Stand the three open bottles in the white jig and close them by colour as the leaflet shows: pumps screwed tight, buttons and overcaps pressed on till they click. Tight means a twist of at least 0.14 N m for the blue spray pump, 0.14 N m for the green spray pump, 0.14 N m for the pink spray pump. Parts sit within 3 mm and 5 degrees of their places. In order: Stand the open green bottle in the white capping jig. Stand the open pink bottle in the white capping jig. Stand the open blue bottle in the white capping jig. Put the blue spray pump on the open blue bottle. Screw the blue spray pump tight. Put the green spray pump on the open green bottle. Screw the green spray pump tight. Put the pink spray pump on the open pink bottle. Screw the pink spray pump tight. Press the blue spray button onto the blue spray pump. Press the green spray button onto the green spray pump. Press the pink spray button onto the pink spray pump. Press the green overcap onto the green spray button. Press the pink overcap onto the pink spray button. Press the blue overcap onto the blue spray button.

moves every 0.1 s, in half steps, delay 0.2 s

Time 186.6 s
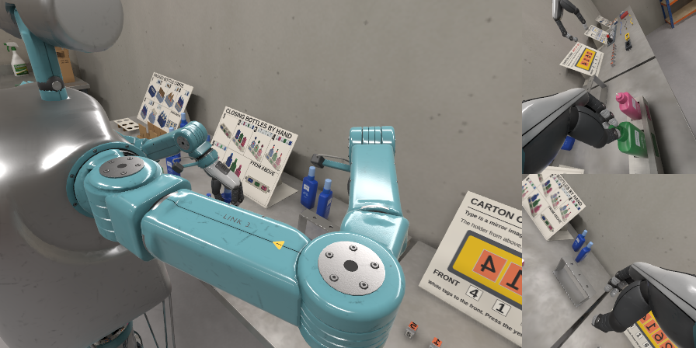C530 R556600390500600501550500586048t515516625i522578626m504578625e522561300 L481633434500600500403500526004t516463624i521445625m505444625e400614473

L500506500t500496499i500502499m500502499
L500510500t500501500i500499500m500499500
L500508500t500501500m500499500
Lt500502500i500499500m500498500
Lt500502500i500498500m500497500
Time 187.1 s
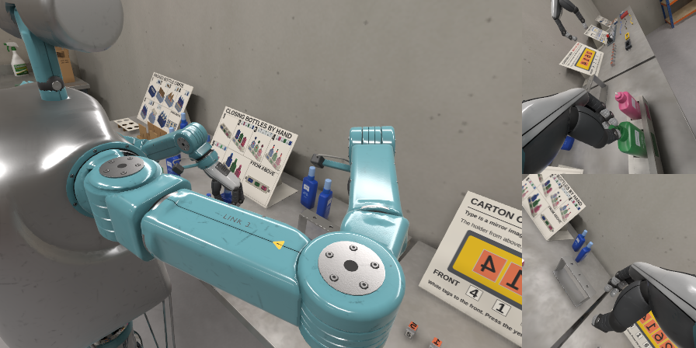C530 R556600390500600501550500586048t515516625i522578626m504578625e522561300 L481634434501600500403501526007t516465624i522444625m504443625e400614473

Lt500505500i500493500m500494500
Lt500507500i500492500m500493500
Lt500505500m500495500
Lt500502500
hold
L500486500t500504500i499495500m500495500
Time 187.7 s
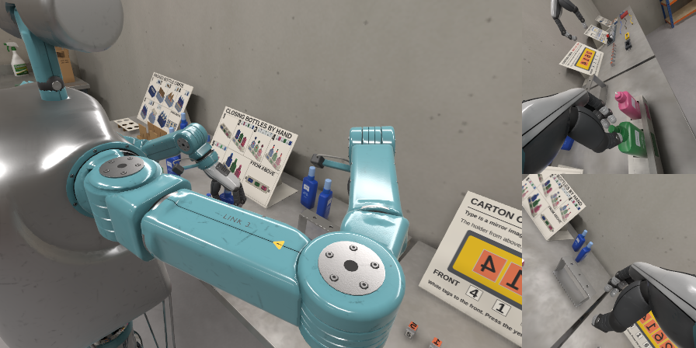C530 R556600390500600501550500586048t515516625i522578626m504578625e522561300 L481634434500600500403500526020t516471624i522436625m504435625e400614473

L500468500
L506454516500490500500i500496500
L512450539498474498500m500499500
L519458564496464496500
L524474584496460496500
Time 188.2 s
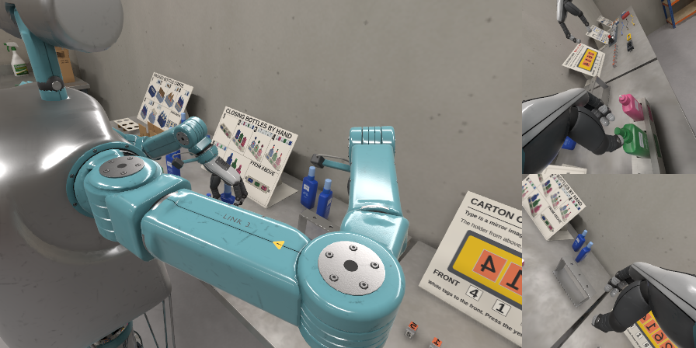C530 R556600390500600501550500586048t515516625i522578626m504578625e522561300 L481630434501600500403501525030t515475624i521431625m504430625e402612474

L530488596496460498500
L532494601496460498500
L532500603496460496500
L532506603496460496500
L527516594496462498500
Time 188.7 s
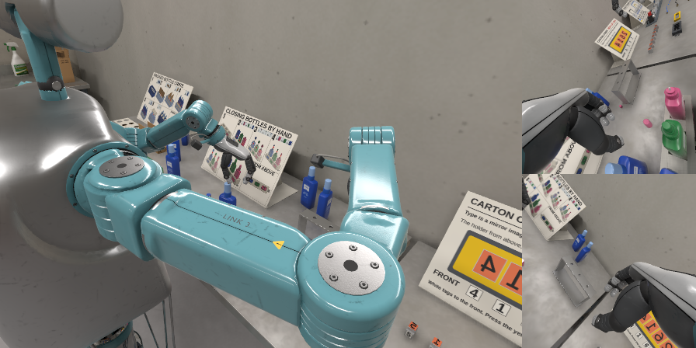C530 R556600390500600501550500586048t515516625i522578626m504578625e522561300 L488622457503600496401503488031t515476624i521430625m504430625e402608478

L524524582496462498500
L520530558498468498500
L511532533500476498500
L503524512500488498500
L500510502500496500500
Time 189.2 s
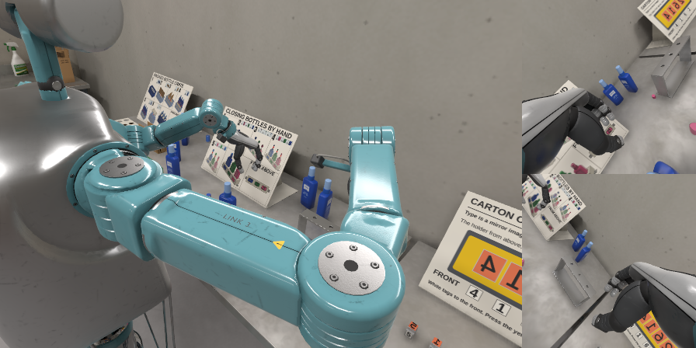C530 R556600390500600500550500586048t515516625i522578626m504578625e522561300 L495627479507600493411503455031t515476624i521430625m504430625e403607478

hold
hold
hold
B500500494
B500500481
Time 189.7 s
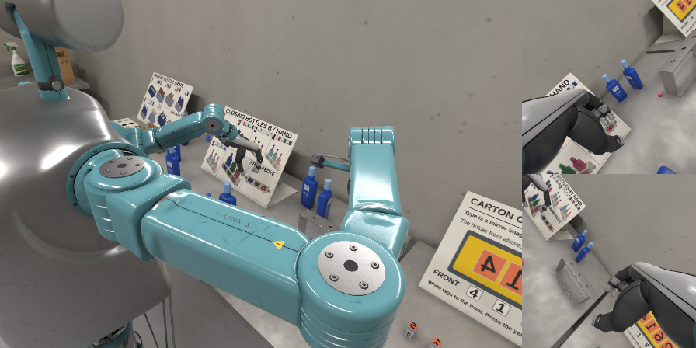C530 R556600390500600501550500586048t515516625i522578626m504578625e522561300 L496630481507600493413503450031t515476624i521430625m504430625e403608477

B499499465
B498498450
B498498440
B499499435
B499499435
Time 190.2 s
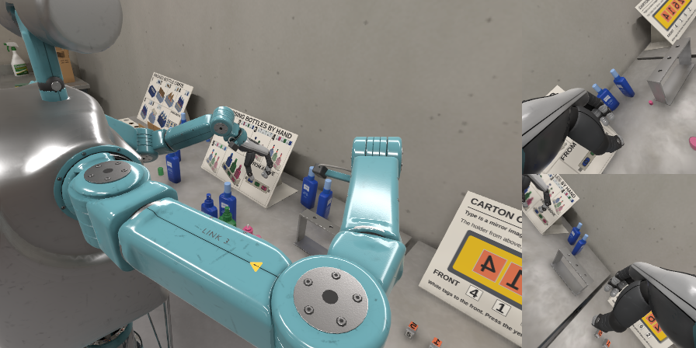C530 R557600375500600500559500581048t515516625i522578626m504578625e514561289 L506630472507600493409503459031t515476624i521430625m504430625e413609476

B498499440
B498499449
B499499462
B500499478
hold
